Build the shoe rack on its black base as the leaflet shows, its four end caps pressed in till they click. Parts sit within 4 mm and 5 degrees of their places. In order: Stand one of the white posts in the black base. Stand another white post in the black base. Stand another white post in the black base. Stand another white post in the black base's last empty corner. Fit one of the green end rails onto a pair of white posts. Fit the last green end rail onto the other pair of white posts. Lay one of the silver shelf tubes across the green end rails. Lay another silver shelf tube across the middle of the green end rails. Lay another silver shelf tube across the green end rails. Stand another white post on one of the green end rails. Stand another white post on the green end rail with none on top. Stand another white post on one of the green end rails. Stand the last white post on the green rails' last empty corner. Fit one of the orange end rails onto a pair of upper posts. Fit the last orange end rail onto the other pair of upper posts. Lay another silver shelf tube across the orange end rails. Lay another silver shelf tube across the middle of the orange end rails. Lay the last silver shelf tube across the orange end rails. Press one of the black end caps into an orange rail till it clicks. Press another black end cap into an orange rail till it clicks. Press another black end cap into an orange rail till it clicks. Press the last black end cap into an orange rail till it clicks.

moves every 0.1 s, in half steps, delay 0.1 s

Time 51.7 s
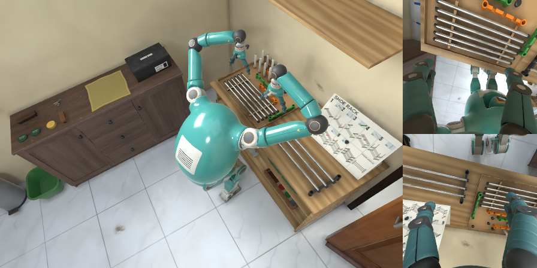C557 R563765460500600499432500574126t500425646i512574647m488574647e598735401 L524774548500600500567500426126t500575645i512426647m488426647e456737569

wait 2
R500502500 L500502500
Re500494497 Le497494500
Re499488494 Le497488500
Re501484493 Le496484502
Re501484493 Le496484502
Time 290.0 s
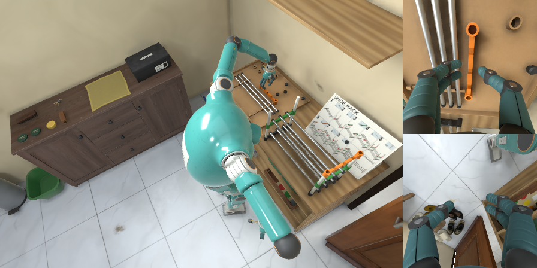C557 R536869314499600500520501598059t500461645i512537646m488537646e544746278 L572827551495600498590505543029t500524646i512477647m488477646e514726547

hold
L500518500
L501538498497498500500t500497500i500503500m500503501
L500544497t500496499i500504499m500502500
L498540499t500487496i500510497m500508498
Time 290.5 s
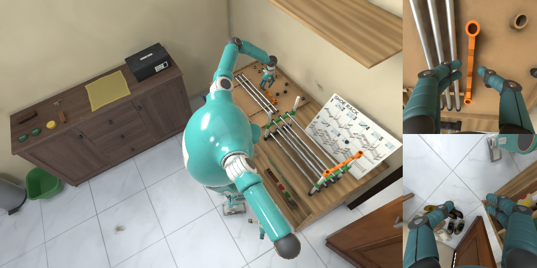C557 R536869314499600500520501598059t500461645i512537646m488537646e544746278 L572832551495600497590506544027t500522646i512479647m488478647e515728547

L500534500t500496499i500503499m500503499
L500530500t500491497i500507498m500508498
L500516500t500505502i500497501m500498501
Lm500498501
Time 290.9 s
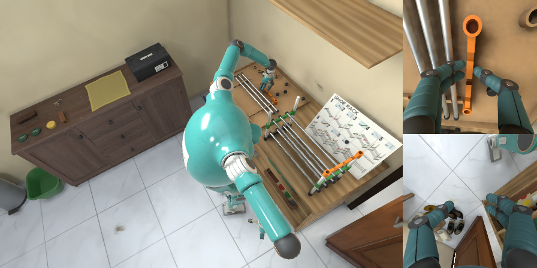C557 R536869314499600500520501598059t500461645i512537646m488537646e544746278 L572839551495600497590506544012t500514643i512485645m488484645e518732546

Lt500507502
Lt500498501i500502501m500503501
hold
Li500504500m500504500
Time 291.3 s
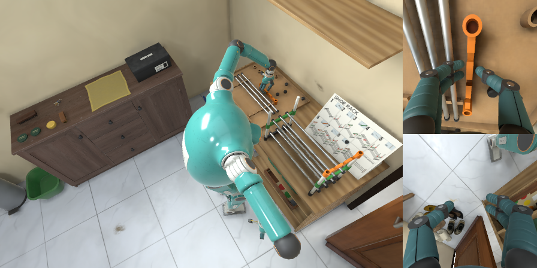C557 R536869314499600500520501598059t500461645i512537646m488537646e544746278 L572839551495600497590506544018t500518645i512483646m488483647e518733546

Lt500495500i500505500m500505500
Lt500495500i500505500m500505500
Lt500495500i500505500m500505500
Lt500496498i500503499m500504499
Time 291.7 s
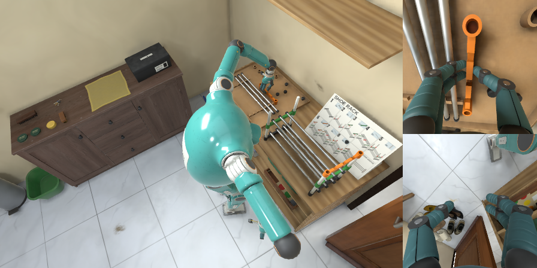C557 R536869314499600500520501598059t500461645i512537646m488537646e544746278 L572839551495600497590506544009t500513646i512487647m488487647e518733546

Lt500486493i500510495m500511495
Lt500477487i500517491m500518491
Lt500475485i500519490m500520490
Lt500475486i500519491
hold
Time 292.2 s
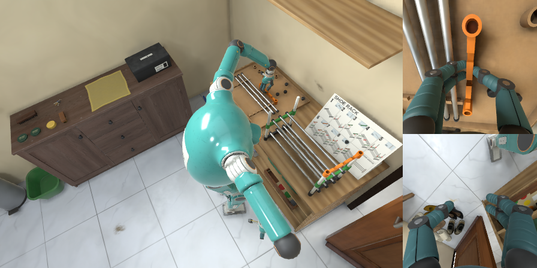C557 R536869314499600500520501598059t500461645i512537646m488537646e544746278 L572839551495600497590506544006t500512645i512489646m488489646e518733546

hold
L500478500
L501452498
L503424490501506498500
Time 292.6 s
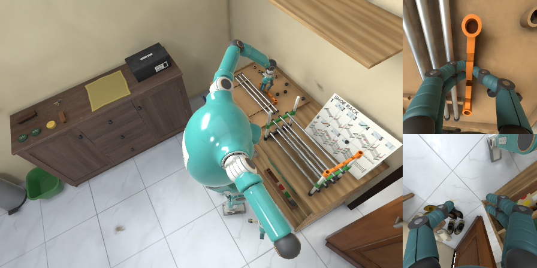C557 R536869314499600499520501598059t500461645i512537646m488537646e544746278 L572838551495600497590506544006t500511645i512488646m488489646e517732546

L506410477501512498500e475452502
L509408464503522500500e480452499
L511416452502532501500
L513426443502536501500
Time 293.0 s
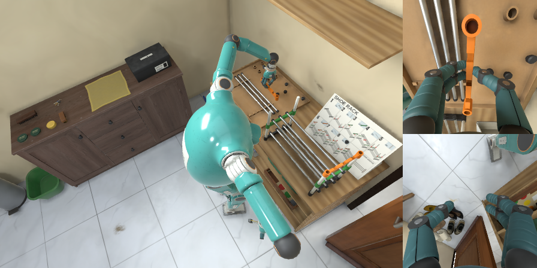C557 R536869314499600500520501598059t500461645i512537646m488537646e544746278 L574820546496600499593505535006t500511645i512488646m488489646e512722547

L514434436502536501500
L515440432503536500500
L518444429501538498500
L519448424501538498500
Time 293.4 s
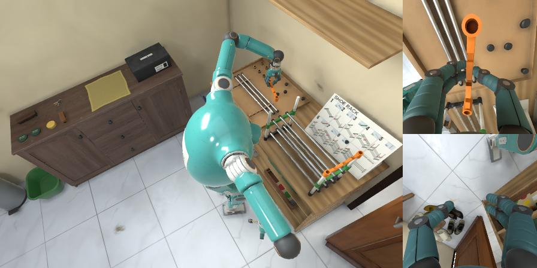C557 R536869314499600500520501598059t500461645i512537646m488537646e544746278 L577805533496600502599504510006t500511645i512489646m488489646e511718546

L518450422502538501500
L518454422502538501500
L517454420503538500500
L515452422501538498500e539482481
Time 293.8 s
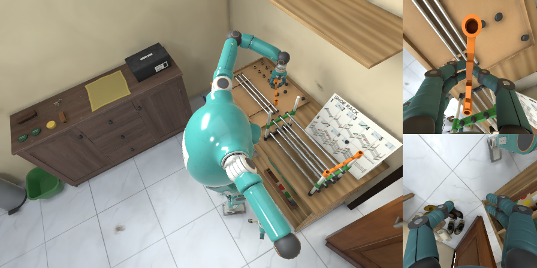C557 R536869314499600499520501598059t500461645i512537646m488537646e544746278 L580795517497600504598504481006t500511645i512489646m488489646e517716544

L514450423501536498500
L514448426503536500500
L514446426502538501500
L515440429502538501500
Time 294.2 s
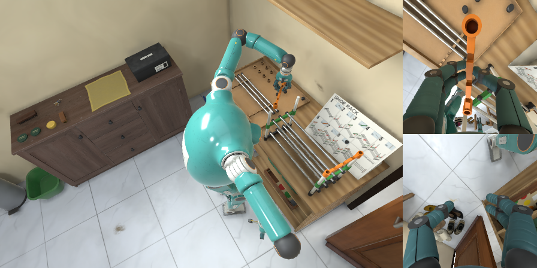C557 R536869314499600500520501598059t500461645i512537646m488537646e544746278 L584784501499600507589504455006t500511645i512489646m488489646e525712540

L515438432501538498500
L518440434501536498500
L521440434503536500500
L522444430503538500500e547472456
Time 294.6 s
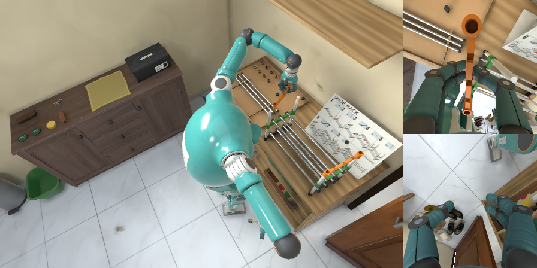C557 R536869314499600499520501598059t500461645i512537646m488537646e544746278 L587771486502600508573504432006t500511645i512489646m488489646e534708534

L520452426503536500500
L517464420500532500500
L513476422500526500500
L509488440500518500500
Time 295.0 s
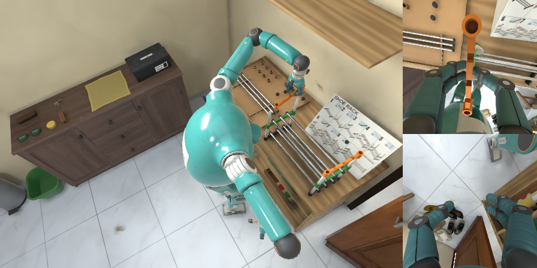C557 R536869314499600499520501598059t500461645i512537646m488537646e544746278 L592761470504599509553506415006t500511645i512489646m488489646e544703525

L503496459500510500500
L501500480
hold
L500500500t500476487m500520490
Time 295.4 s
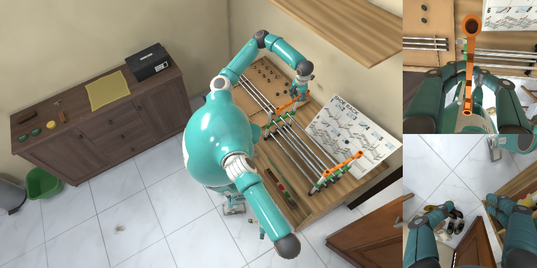C557 R536869314499600500520501598059t500461645i512537646m488537646e544746278 L593759460505599509545506411006t500511645i512489646m488489646e550703518

hold
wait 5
L488502508499500504500
L474506515497500510500
L468510520496500515500
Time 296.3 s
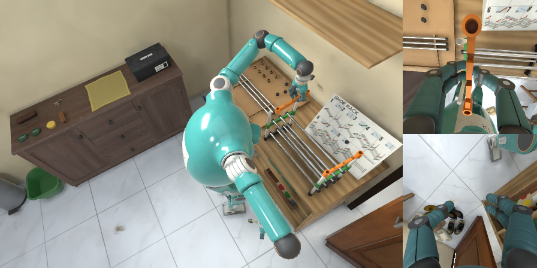C557 R536869314499600500520501598059t500461645i512537646m488537646e544746278 L592759461504600509545506411006t500511645i512489646m488489646e549703519

L468512520496500515500
L476514514
L486516507499500504500
L495512503
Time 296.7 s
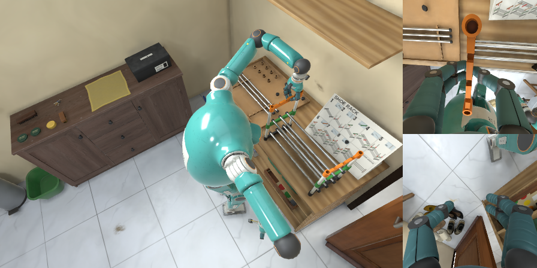C557 R536869314499600500520501598059t500461645i512537646m488537646e544746278 L585762465496600506545507411006t500511645i512489646m488489646e546705523

hold
hold
hold
L501504498
L501508498
